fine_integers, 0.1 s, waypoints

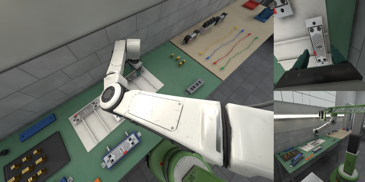R 835 -84 910, 0 0 -100, 100 8 0, 70. Base. Head -37 66. Camera 490 159 1491, 33 -25 -91, -60 -80 0
83489,-8421,90973,-21350,-23035,39,7026,0,0,0,-6481,11493

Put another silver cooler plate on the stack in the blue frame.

83550,-8378,88961,-21356,-23036,31,7026,19,40,3,-6513,11436
